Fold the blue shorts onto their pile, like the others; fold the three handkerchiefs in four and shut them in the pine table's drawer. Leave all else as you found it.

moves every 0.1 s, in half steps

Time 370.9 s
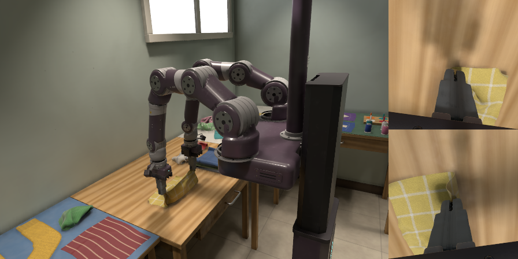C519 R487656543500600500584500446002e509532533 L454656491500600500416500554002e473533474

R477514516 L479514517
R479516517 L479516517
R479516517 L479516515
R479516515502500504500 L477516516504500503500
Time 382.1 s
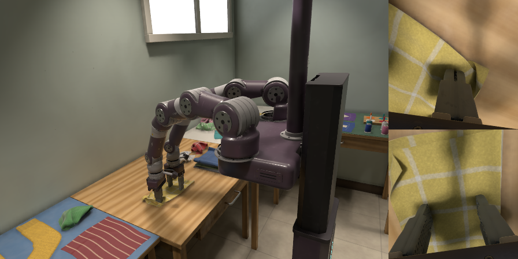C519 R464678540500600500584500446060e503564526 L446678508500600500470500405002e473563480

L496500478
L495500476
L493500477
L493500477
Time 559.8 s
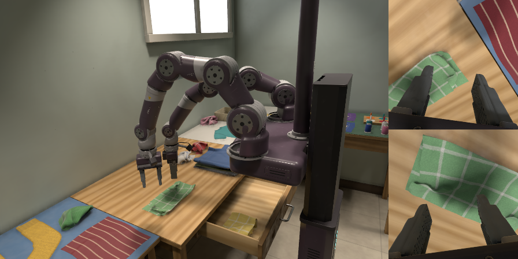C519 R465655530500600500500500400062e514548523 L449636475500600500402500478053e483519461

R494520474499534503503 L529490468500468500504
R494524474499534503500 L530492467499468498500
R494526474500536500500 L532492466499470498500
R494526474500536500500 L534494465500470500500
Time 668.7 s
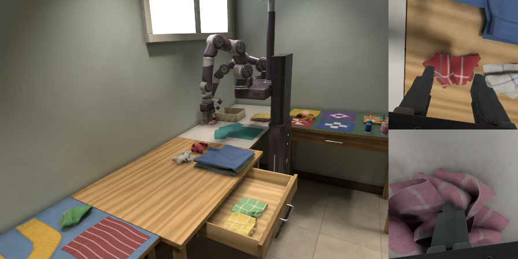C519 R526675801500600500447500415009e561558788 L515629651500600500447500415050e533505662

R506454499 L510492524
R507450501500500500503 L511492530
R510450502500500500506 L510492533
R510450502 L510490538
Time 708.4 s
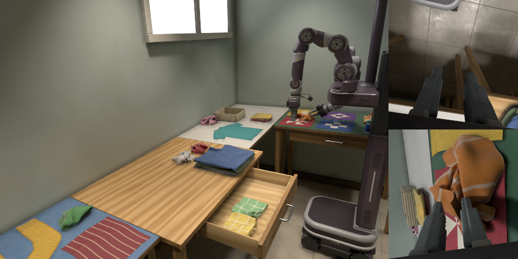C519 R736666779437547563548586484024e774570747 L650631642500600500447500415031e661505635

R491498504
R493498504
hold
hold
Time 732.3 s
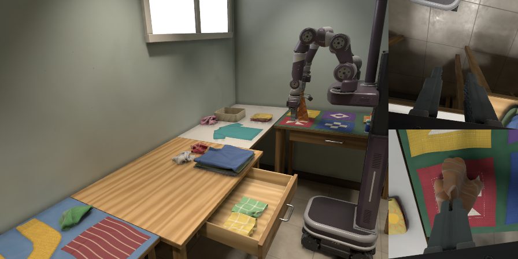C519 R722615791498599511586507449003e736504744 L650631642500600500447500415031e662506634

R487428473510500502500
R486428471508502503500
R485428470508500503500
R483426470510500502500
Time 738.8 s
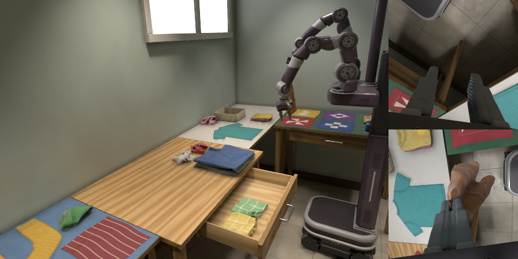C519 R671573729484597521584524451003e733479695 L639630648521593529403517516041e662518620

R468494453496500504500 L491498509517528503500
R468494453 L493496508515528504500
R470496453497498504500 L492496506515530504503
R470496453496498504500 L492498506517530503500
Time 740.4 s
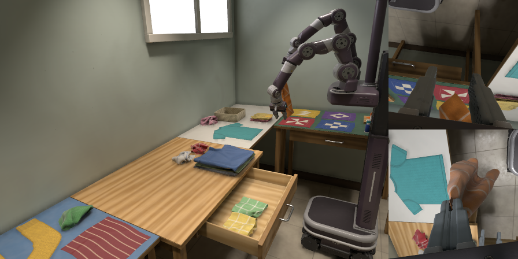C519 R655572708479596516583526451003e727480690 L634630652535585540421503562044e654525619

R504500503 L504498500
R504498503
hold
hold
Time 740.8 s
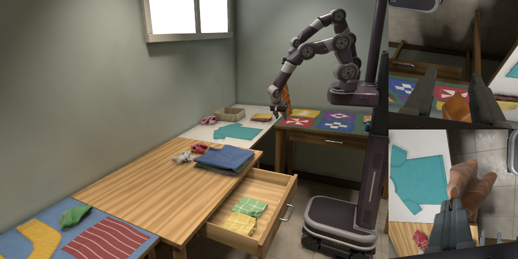C519 R655572708479596516583526451003e727480690 L634630652535585540421503562044e654525619

hold
hold
hold
B501503500
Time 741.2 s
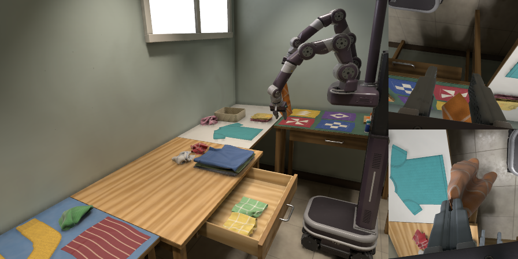C519 R655572708479596516583526451003e726480690 L634630652535585540421503562044e654525619

B502508500
B502513500
B503518500
L500498496 B505523500
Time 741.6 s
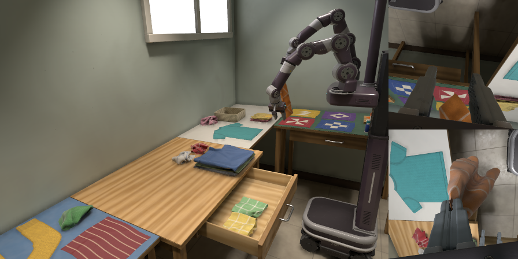C519 R653572706479596516583526451003e723480686 L632630649535585540421503562044e650525615

B506527500
B506532500
B507536500
B508540500
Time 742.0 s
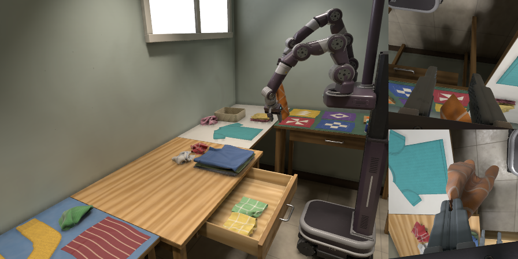C519 R643572697479596516583526451003e713480676 L622630640535585540421503562044e640525605

B509545500
B510549500
B511552500
B511555500
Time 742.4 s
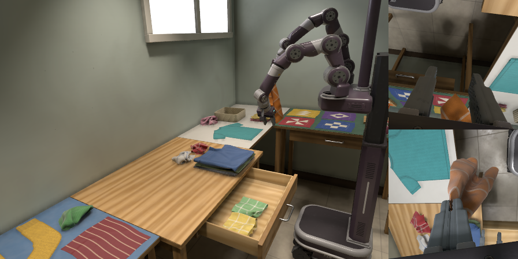C519 R627572680479596516583526451003e698480661 L606630623535585540421503562044e625525590

B511558500
B512561500
B513564500
B513566500
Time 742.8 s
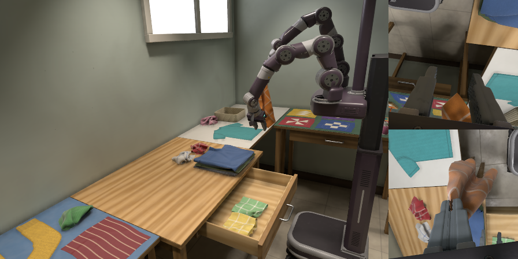C519 R608572660479596516583526451003e679480641 L587630603535585540421503562044e606525570

B514568500
B514569500
B514570500
B514571500
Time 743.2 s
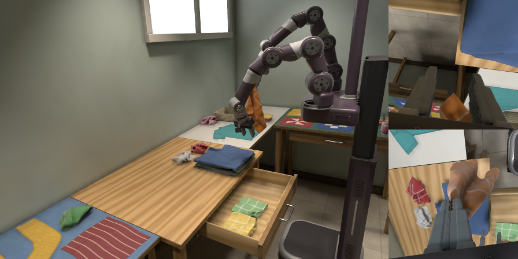C519 R586572638479596516583526451003e657480619 L565630581535585540421503562044e585525548

B515572500
B515572500
B515572500
B514572500
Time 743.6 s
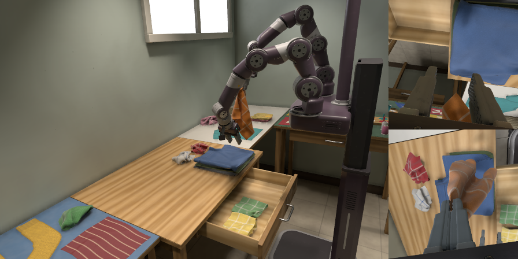C519 R563572615479596516583526451003e635480596 L542630558535585540421503562044e562525526

B514571500
B514569500
B514568500
B513566500
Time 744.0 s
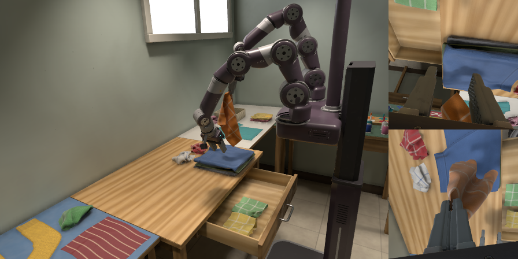C519 R544572595479596516583526451003e613480574 L523630538535585540421503562044e540525503

B513564500
B512562500
B512559500
B511556500
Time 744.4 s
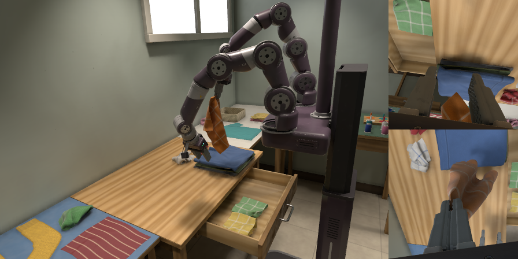C519 R522572572479596516583526451003e593480554 L501630516535585540421503562044e520525483

B510553500
B510549500
B509545500
B508541500
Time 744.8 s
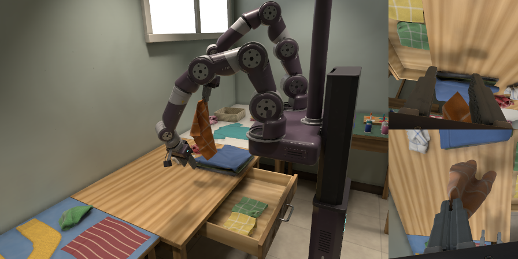C519 R506572556479596516583526451003e578480538 L485630500535585540421503562044e505525467

B508537500
B507533500
B506528500
B505523500
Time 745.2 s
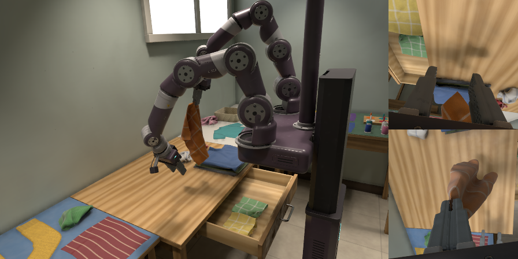C519 R495572546479596516583526451003e567480528 L475630489535585540421503562044e494525457

B503519500
B502514500
B502509500
hold
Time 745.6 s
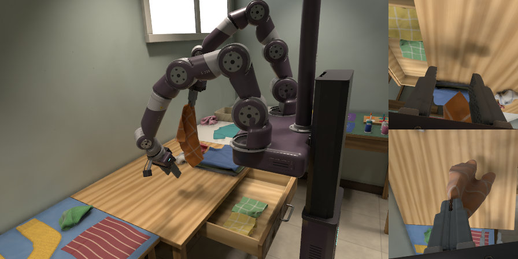C519 R491572541479596516583526451003e563480523 L470630485535585540421503562044e490525452

hold
hold
hold
hold
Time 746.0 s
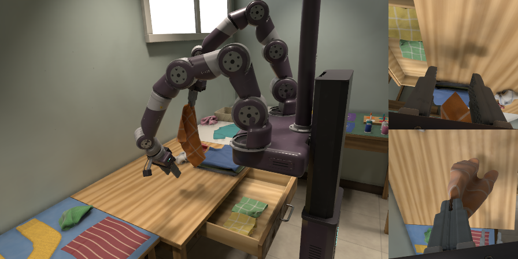C519 R491572542479596516583526451003e562480523 L470630485535585540421503562044e490525452

hold
hold
hold
hold
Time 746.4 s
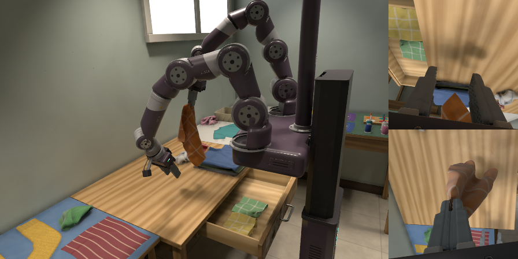C519 R491572541479596516583526451003e562480523 L470630485535585540421503562044e490525452

hold
hold
hold
hold
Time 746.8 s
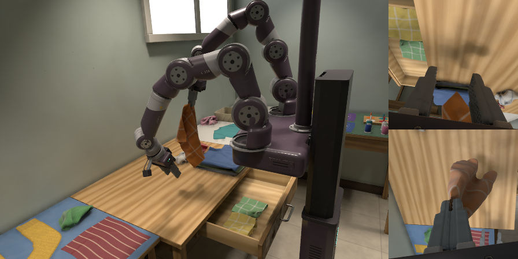C519 R491572541479596516583526451003e562480523 L470630485535585540421503562044e490525452

hold
hold
hold
hold
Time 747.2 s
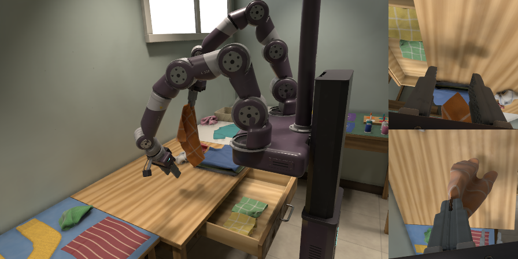C519 R491572541479596516583526451003e562480523 L470630485535585540421503562044e490525452

hold
hold
hold
hold
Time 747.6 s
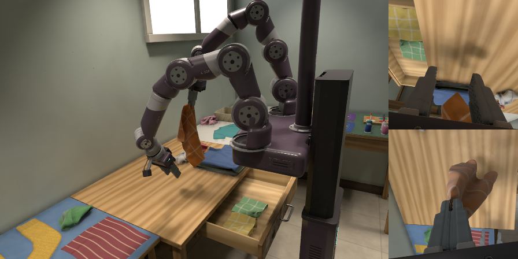C519 R491572541479596516583526451003e562480523 L470630485535585540421503562044e490525452

hold
hold
hold
hold
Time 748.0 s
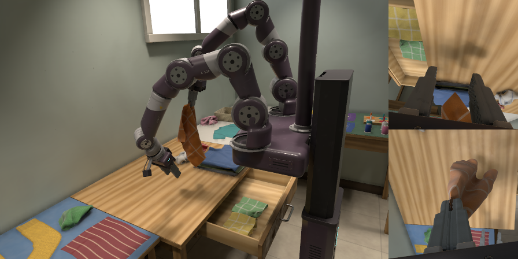C519 R491572541479596516583526451003e562480523 L470630485535585540421503562044e490525452

hold
hold
hold
hold
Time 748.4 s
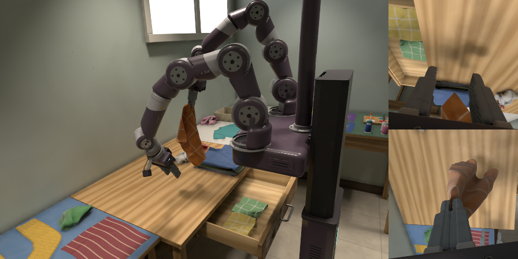C519 R491572541479596516583526451003e562480523 L470630485535585540421503562044e490525452

hold
hold
hold
hold
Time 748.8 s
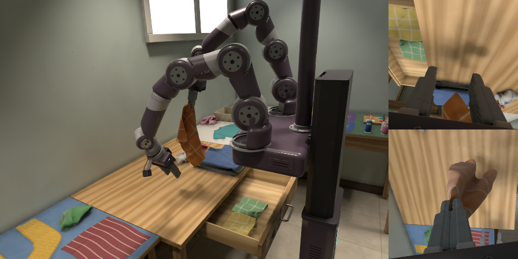C519 R491572541479596516583526451003e562480523 L470630485535585540421503562044e490525452

hold
hold
hold
hold
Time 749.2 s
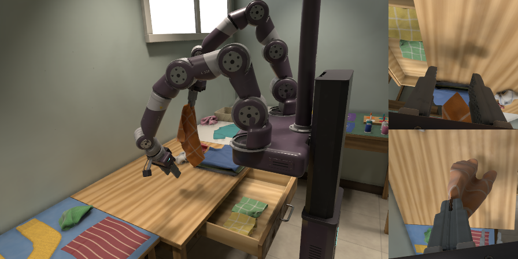C519 R491572541479596516583526451003e562480523 L470630485535585540421503562044e490525452

hold
hold
hold
hold
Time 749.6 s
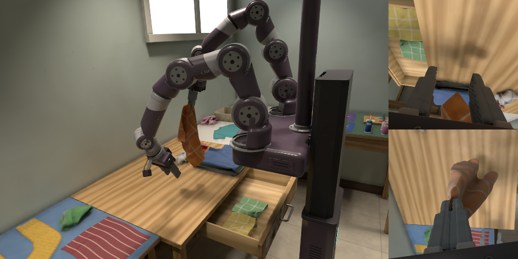C519 R491572541479596516583526451003e562480523 L470630485535585540421503562044e490525452

hold
hold
hold
hold
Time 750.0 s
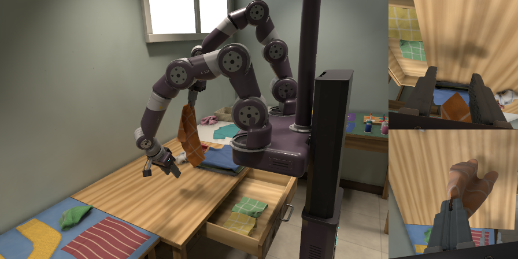C519 R491572541479596516583526451003e562480523 L470630485535585540421503562044e490525452

hold
hold
hold
hold
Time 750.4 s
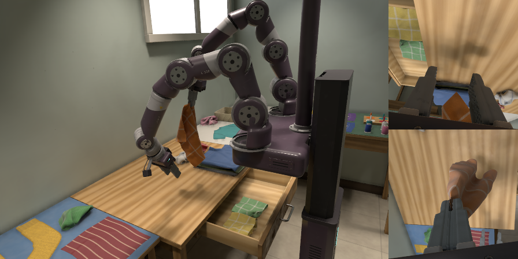C519 R491572541479596516583526451003e562480523 L470630485535585540421503562044e490525452

hold
hold
hold
hold
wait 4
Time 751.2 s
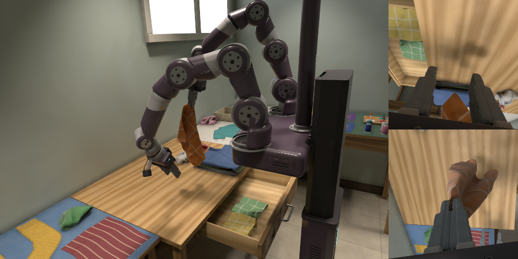C519 R491572541479596516583526451003e562480523 L470630485535585540421503562044e490525452

hold
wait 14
R504500500498504501500 L503498505
R507502501498510501500 L504498512500498500500
R510502502496516502500 L504498518502496499500
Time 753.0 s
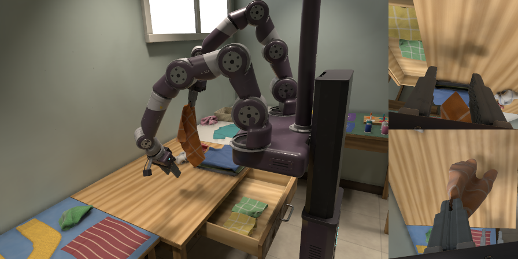C519 R491572541479596516581526448003e562480523 L470630486534585540421503561044e490525453

R510502502496522502500 L506498521502496499500
R510504502496524502500 L506498521503496501500
R512504501494522501500 L504498522503496501500
R512504501494522501500 L505500524502496499500
